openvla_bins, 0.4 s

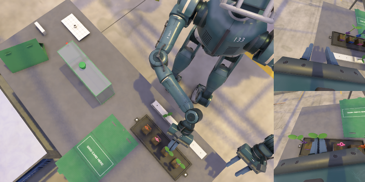R 149 275 983, -45 81 38, -83 -53 15, 4. L 423 342 932, -53 66 53, -66 -72 22, 42. Base. Camera 1160, 0 -30 -95

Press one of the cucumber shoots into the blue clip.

128 129 133 128 128 128 15 128 128 128 128 128 128 97 128 128 128
